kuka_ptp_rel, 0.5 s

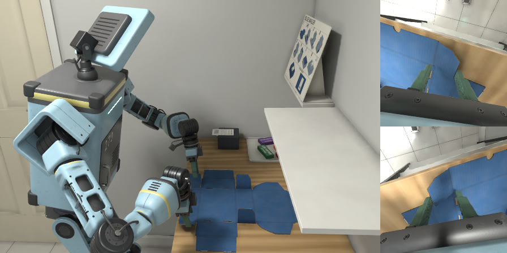R joints 53 40 -65 119 52 -82 70, 377 -121 54, 14 24 -96, 2 97 24, 51. L joints 38 42 -44 120 51 -88 55, 380 182 54, 14 -24 -96, -1 97 -24, 51. Torso joints 501. Base. Camera 501 -1133 865, -9 91 -41, 100 9 -4

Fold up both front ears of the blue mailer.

R: PTP_REL {A1 -0.66, A2 -3.31, A3 2.05, A4 -1.13, A5 3.42, A6 7.80, A7 0.34}
R: GRIP(47.7)
L: PTP_REL {A1 -0.25, A2 -3.69, A3 1.44, A4 -0.24, A5 4.63, A6 5.91, A7 1.15}
L: GRIP(49.5)
